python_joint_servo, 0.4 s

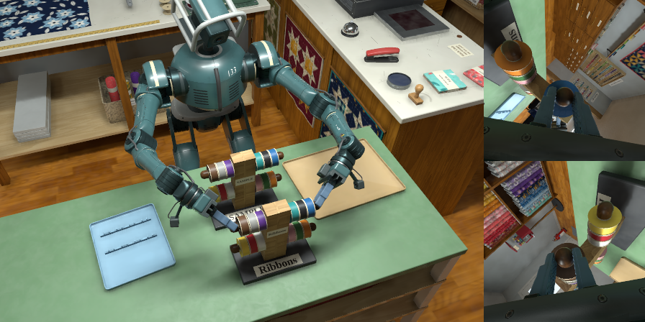R joints 87 20 -49 42 -91 62 83, 745 -132 214, 58 64 -49, -64 -1 -77, 25. L joints 84 24 -55 44 -68 52 64, 743 126 209, 57 -76 -31, 50 2 87, 25. Torso joints 238. Base. Camera 1422 -315 1219, -65 21 -73, 31 95 -1
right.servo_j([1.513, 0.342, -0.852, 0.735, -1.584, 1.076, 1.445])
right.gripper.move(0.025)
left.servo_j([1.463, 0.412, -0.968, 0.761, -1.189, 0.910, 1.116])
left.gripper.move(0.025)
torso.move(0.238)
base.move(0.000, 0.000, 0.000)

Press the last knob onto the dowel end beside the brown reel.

right.servo_j([1.511, 0.339, -0.849, 0.729, -1.579, 1.079, 1.432])
right.gripper.move(0.039)
left.servo_j([1.464, 0.407, -0.971, 0.754, -1.191, 0.919, 1.105])
left.gripper.move(0.039)
